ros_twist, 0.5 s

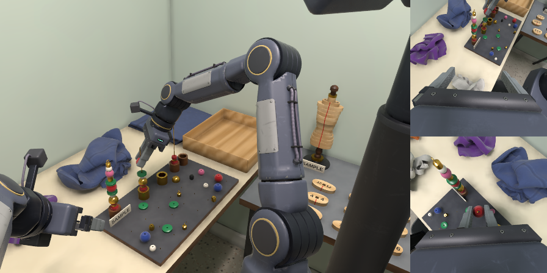R 514 -374 936, 38 32 -87, 64 -77 0, 26. L 441 -32 1028, 18 -63 -76, -96 -27 0, 110. Camera 35 284 1489, 33 -80 -51, -91 -40 3

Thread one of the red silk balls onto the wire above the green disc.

right_twist: {linear: {x: 0.001, y: 0.000, z: -0.041}, angular: {x: 0.00, y: 0.00, z: 0.00}}
right_gripper: {position: 0.041}
left_twist: {linear: {x: 0.000, y: 0.000, z: 0.000}, angular: {x: 0.00, y: 0.00, z: 0.00}}
left_gripper: {position: 0.110}
